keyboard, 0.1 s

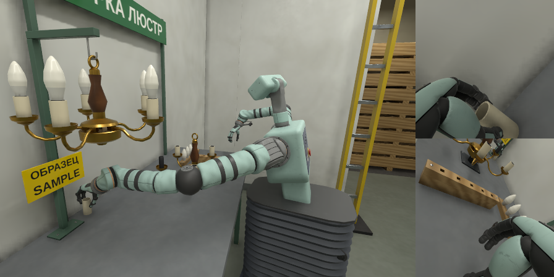R 203 377 1498, 0 100 0, -83 0 -55, 46, tips 13 10 105, 20 68 105, 5 68 106. L -467 452 738, -30 95 9, 91 31 -27, 27, tips 13 -21 104, 20 -60 105, 5 -60 105. Base. Camera 498, 0 24 97, 100 -2 0

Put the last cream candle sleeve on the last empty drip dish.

L> r1 w1 x16 index -1 2 0
